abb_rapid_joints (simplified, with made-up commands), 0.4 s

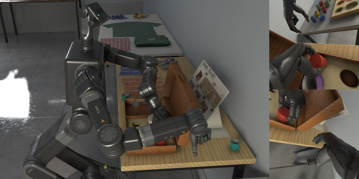R joints 48 68 -30 85 101 -80 -61, 483 -421 128, 10 -5 -99, 42 91 0, 67, tips 15 6 124, 24 88 125, 6 88 125, -10 41 66, -22 39 59. L joints 81 -13 -91 89 46 -71 60, 361 -258 83, 0 0 -100, -69 72 0, 50, tips 15 -12 124, 24 -78 125, 6 -77 125, -11 -43 56, -22 -42 51. Torso joints 250. Base. Camera 169 -1334 870, 6 89 -45, 100 -7 -1
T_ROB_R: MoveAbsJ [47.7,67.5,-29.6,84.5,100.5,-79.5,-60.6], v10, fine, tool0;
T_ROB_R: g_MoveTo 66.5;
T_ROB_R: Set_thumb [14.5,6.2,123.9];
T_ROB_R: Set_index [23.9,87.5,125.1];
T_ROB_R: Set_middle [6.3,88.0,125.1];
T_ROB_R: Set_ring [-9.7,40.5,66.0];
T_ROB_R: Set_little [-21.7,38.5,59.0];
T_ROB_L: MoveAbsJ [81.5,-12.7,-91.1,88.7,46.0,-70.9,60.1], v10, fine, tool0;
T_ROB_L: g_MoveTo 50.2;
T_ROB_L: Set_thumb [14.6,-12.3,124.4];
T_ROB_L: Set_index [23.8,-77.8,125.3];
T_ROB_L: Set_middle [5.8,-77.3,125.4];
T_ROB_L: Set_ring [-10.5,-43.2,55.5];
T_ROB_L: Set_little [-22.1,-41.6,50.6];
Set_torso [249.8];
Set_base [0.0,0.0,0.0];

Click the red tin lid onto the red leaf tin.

T_ROB_R: MoveAbsJ [47.7,67.4,-29.6,84.3,100.5,-79.6,-60.7], v10, fine, tool0;
T_ROB_R: Set_thumb [14.6,6.5,123.9];
T_ROB_R: Set_index [23.9,87.3,125.1];
T_ROB_R: Set_middle [6.3,87.4,125.1];
T_ROB_R: Set_ring [-9.8,40.5,65.4];
T_ROB_R: Set_little [-21.2,38.5,58.5];
T_ROB_L: MoveAbsJ [80.4,-12.6,-92.0,88.2,44.9,-70.1,60.2], v20, fine, tool0;
T_ROB_L: g_MoveTo 35.1;
T_ROB_L: Set_thumb [17.2,-42.3,118.4];
T_ROB_L: Set_index [21.9,-63.5,122.5];
T_ROB_L: Set_middle [5.8,-61.5,120.6];
T_ROB_L: Set_ring [-10.3,-42.8,55.6];
T_ROB_L: Set_little [-21.5,-41.1,50.9];
